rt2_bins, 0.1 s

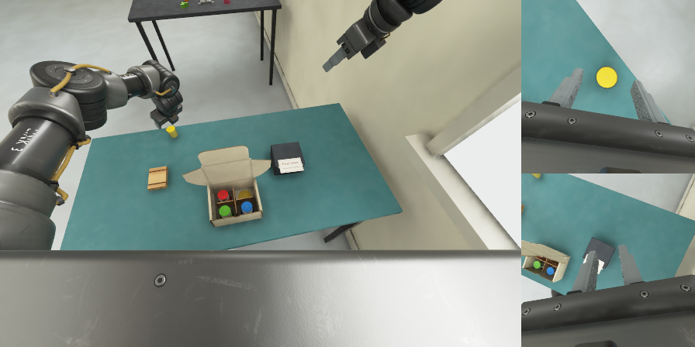R 611 -186 424, 35 35 -86, 71 -70 1, 30. L 717 396 115, 35 44 -83, 78 -62 0, 70. Base. Head 0 60. Camera 117 0 715, 50 0 -87, 0 -100 0

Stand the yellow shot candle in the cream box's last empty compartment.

0 128 128 128 128 128 128 185 131 130 120 128 128 128 93 128 128 128 128 128
